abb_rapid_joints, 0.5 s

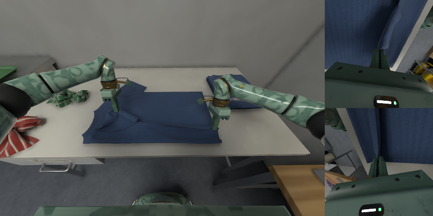R joints 78 45 -83 90 -130 123 -88, 438 -258 843, -42 0 -91, 91 1 -42, 4. L joints 90 35 -90 74 -124 119 -91, 520 237 884, -32 -1 -95, -95 -1 32, 3. Torso joints 287. Base. Head 0 50. Camera 164 0 1318, 64 0 -77, 0 -100 0
T_ROB_R: MoveAbsJ [78.1,44.7,-83.1,89.9,-130.4,123.3,-87.8], vmax, fine, tool0;
T_ROB_R: g_MoveTo 3.9;
T_ROB_L: MoveAbsJ [90.0,35.0,-90.1,73.8,-124.1,119.4,-90.8], vmax, fine, tool0;
T_ROB_L: g_MoveTo 3.4;
Set_torso [287.2];
Set_base [0.0,0.0,0.0];
Set_head [-0.1,50.0];

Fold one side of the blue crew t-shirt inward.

T_ROB_R: MoveAbsJ [78.6,40.6,-86.3,81.0,-128.5,125.7,-93.6], vmax, fine, tool0;
T_ROB_R: g_MoveTo 2.4;
T_ROB_L: MoveAbsJ [85.2,29.3,-91.3,61.9,-123.7,114.0,-94.8], vmax, fine, tool0;
T_ROB_L: g_MoveTo 0.0;
Set_base [0.3,0.0,0.0];
